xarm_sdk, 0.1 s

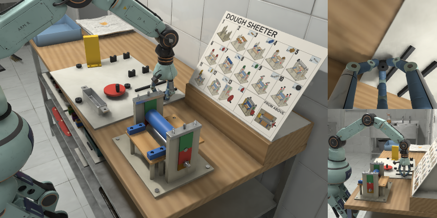R 584 -114 28, 1 0 -100, -3 100 0, 21, tips 0 -17 146, 17 9 146, -16 9 146. Base. Camera 13 -978 660, 46 69 -56, 84 -54 2
arm.set_servo_cartesian([584.3, -113.8, 28.5, -180.0, 0.3, -178.0])
arm.set_gripper_position(124)
arm.move_thumb(0.0, -17.4, 145.8)
arm.move_index(16.6, 9.1, 145.9)
arm.move_middle(-16.1, 9.4, 146.5)
base.move(0.0, 0.0, 0.0)

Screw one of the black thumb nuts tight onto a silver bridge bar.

arm.set_servo_cartesian([582.9, -115.6, 50.5, -180.0, 0.3, -178.0])
arm.set_gripper_position(36)
arm.move_thumb(0.0, -10.0, 142.4)
arm.move_index(6.6, 4.2, 141.0)
arm.move_middle(-4.6, 3.0, 140.7)
